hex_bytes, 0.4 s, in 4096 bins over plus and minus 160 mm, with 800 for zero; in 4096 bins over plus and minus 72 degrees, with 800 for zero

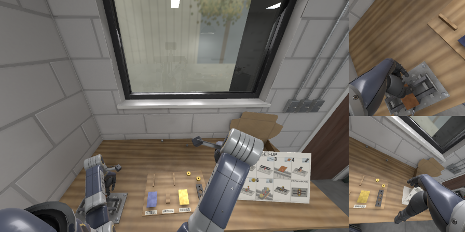R 175 404 308, 0 100 0, 32 0 95, 96, tips 15 -12 123, 21 106 124, 4 106 125, -13 107 122, -28 104 102. L -369 716 361, 2 87 -50, 3 -50 -87, 15, tips 15 -25 125, 16 -68 126, 6 -44 74, -10 -40 66, -21 -39 60. Base. Camera 803, 0 51 86, 100 0 0

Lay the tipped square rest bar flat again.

8058018008008008000008008008008008008008008008008008008008008008007FC8079C77CC7FD807D81800800800800800800800800800800800800800800800800800800
